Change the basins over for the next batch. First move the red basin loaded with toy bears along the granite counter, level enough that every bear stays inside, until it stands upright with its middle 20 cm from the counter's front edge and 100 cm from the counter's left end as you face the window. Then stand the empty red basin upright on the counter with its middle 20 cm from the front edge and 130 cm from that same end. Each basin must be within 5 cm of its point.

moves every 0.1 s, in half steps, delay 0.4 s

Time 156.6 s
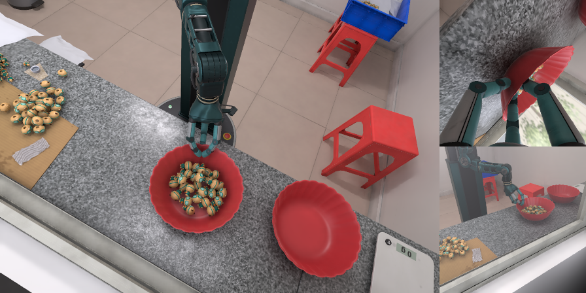C561 R512653326499572430494430428003t500487651i507504652m493504652e494587416

Rt500494501i513507501m488507500
Rt500500501i509505501m496502501
Ri504502501m500500501
Rt500502500i498499501
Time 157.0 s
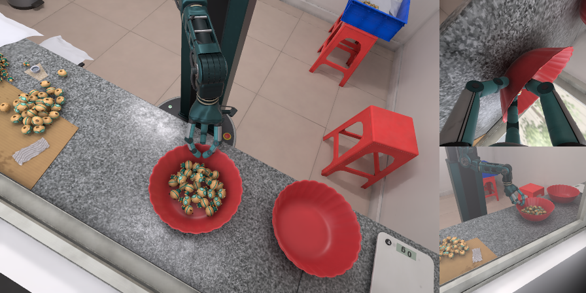C561 R511654326499572431494431428016t500481652i513507651m487507652e494587415

Ri496498500
hold
Ri498499500
R500494503t500494500i504502500m495503500
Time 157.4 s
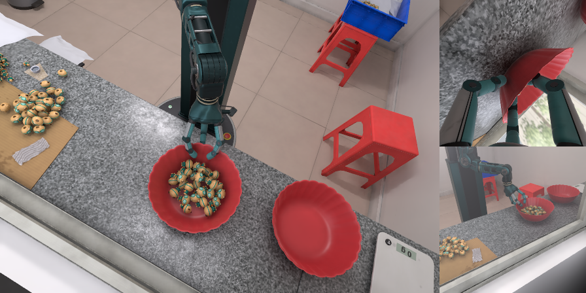C561 R511654326499572431494431428030t500478653i522513652m480511653e494587415

R502484507t500492500i508504500m493504500
R502470515t500493500i506504500
R501454523
R507436528500498500500
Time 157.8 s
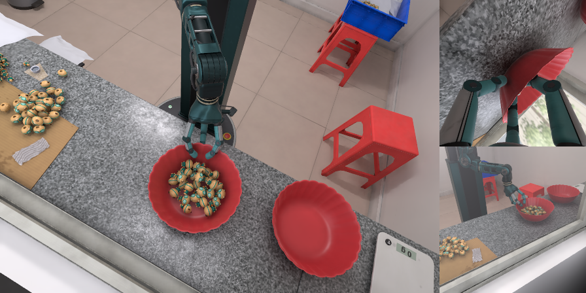C561 R511654326499572431494431428027t500479652i519511652m481511653e494587415

R519424530503496500500
R542434513503490500500
R569462486504480501500
R587486463506474503500
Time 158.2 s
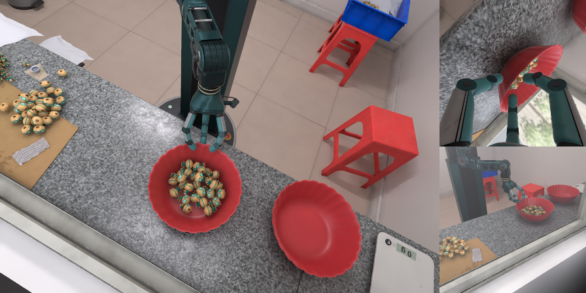C561 R512646330499572431494431428042t500471652i526515652m474515653e492587419

R592498454506472503500
R591502452506472503500
R590502454507474501500
R588500455507474501500
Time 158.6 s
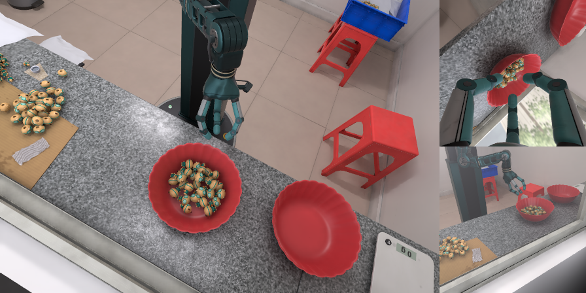C561 R523635331506574433503433426043t500471652i526515652m474515653e492587418

R590500457506472503500
R591500455504472504500
R591500452504474504500
R584510454506476503500
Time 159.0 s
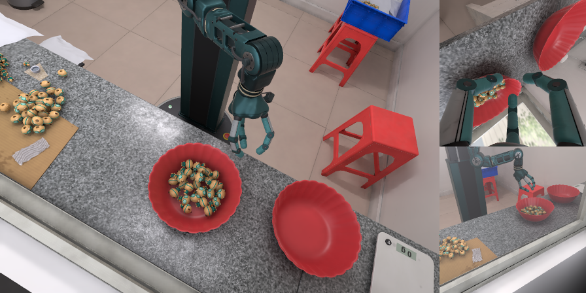C561 R543635321517577439519436425043t500471652i526515652m474515653e500587401

R573526455504480501500
R552534463501486501500
R527536476
R511528488
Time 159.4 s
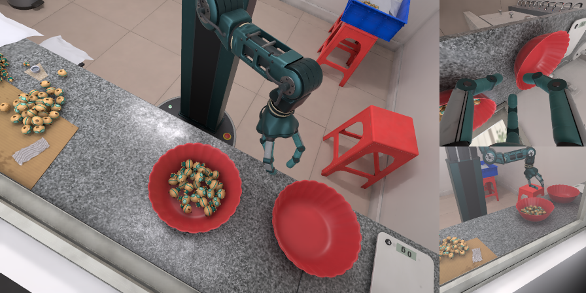C561 R563636311526580446535440428043t500471652i526515652m474515653e513582385

hold
hold
hold
hold
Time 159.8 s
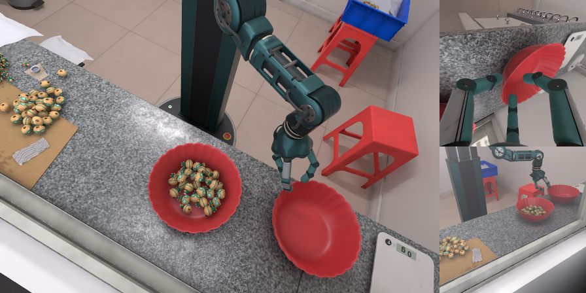C561 R573643304530581449542441431043t500471652i526515652m474515653e523575373

R502516491
R505532483
R507540480
R509538481
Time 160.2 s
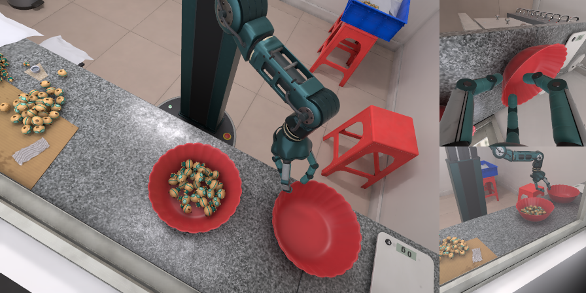C561 R573643304530581449542441431043t500471652i526515652m474515653e523574372

R509532484
R507522490
R501510496
hold
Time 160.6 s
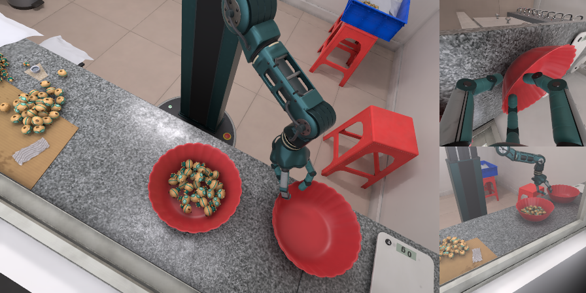C561 R574650301530581449542441431043t500471652i526515652m474515653e526570368

R499500501
hold
Rt500503500i498499500m503498500
Rt500505500i496498500m505497500
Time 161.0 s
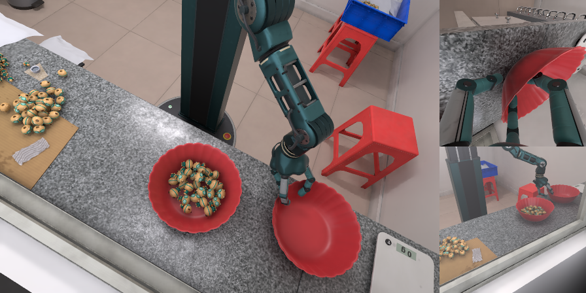C561 R575654299530581449542441431043t500471652i526515652m474515653e531563361

Rt500505500i496498500
Rt500505500i496498500m505497500
Rt500505500i496497500m505497500
Rt500505500i496498500m505497500
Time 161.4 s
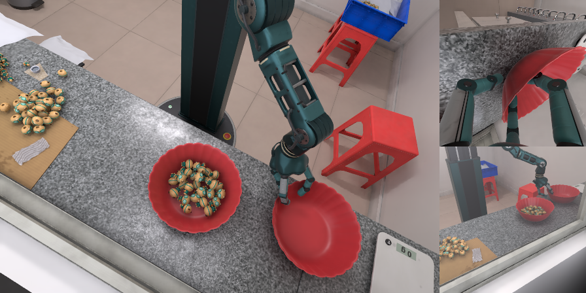C561 R575654299530581449542441431040t500472652i525514652m475514653e531563361

Rt500505500i496497500m505497500
Rt500505500i496497500m505497500
Rt500505500i496497500m505497500
Rt500505500i495497500m505497500
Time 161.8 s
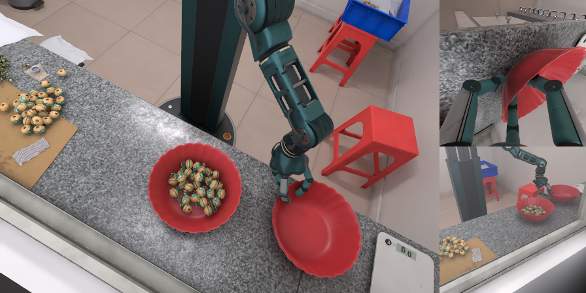C561 R575654299530581449542441431027t500479652i520512653m481511653e531563361

Rt500505500i495497500m505497500
Rt500505500i495497500m505497500
Rt500500499i495497500m505497500
Rt500500499i495497499m506496499
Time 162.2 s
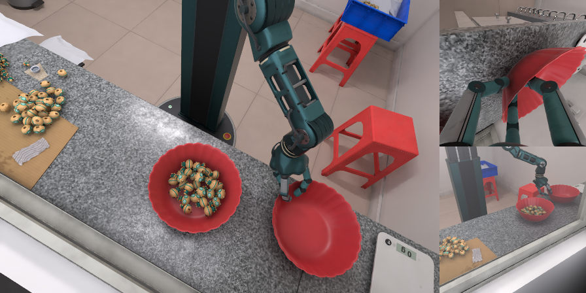C561 R575654299530581449542441431015t500485653i515509653m487507653e531563361

Ri494497499
Rt500501500i494497500
Rt500505498i494497497m507496496
Rt500513493i484491488m518490488
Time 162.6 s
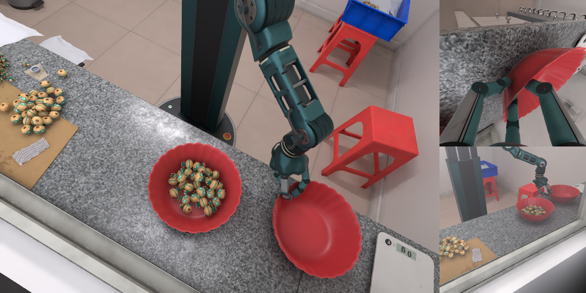C561 R575654299530581449542441431006t500487653i510506653m492505654e531563361

Rt500521488i475486479m527485478
Rt500523486i473484476m529484475
R500496500
R500486500
R500474500t500521487
